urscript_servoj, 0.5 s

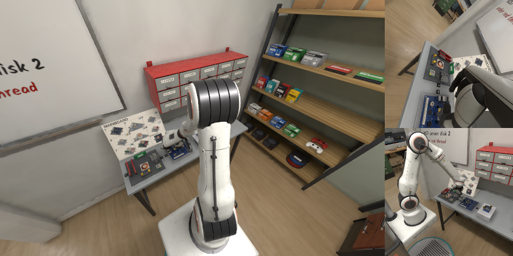R joints 20 17 129 -98 -39 39, 550 -64 146, 26 -19 -95, 47 88 -5, 21, tips 24 37 154, 24 96 157, 9 62 105, -14 57 93, -30 56 85. Torso joints 578. Base. Camera 11 113 881, 61 -37 -70, -52 -85 0
servoj([0.3544, 0.3024, 2.2455, -1.7146, -0.6745, 0.6737])
rq_move(215)
set_thumb([0.024, 0.037, 0.154])
set_index([0.024, 0.096, 0.157])
set_middle([0.009, 0.062, 0.105])
set_ring([-0.014, 0.057, 0.093])
set_little([-0.030, 0.056, 0.085])
set_torso([0.578])
set_base([0.000, 0.000, 0.0000])

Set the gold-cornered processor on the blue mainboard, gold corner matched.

servoj([0.1699, 0.5254, 2.0442, -1.8840, -0.9746, 0.8239])
rq_move(216)
set_thumb([0.024, 0.036, 0.154])
